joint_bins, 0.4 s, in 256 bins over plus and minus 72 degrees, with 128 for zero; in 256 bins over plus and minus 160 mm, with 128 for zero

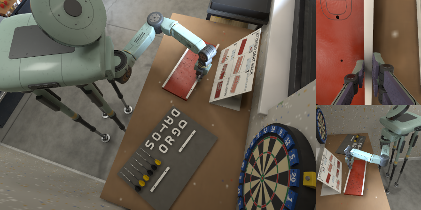R joints -52 100 83 106 79 94 -107, 708 -12 56, 0 0 -100, 79 -61 0, 12. Torso joints 606. Base. Camera 406 -584 1096, 2 37 -93, 99 -11 -3

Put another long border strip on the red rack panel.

128 127 130 129 130 127 128 16 128 128 128 128
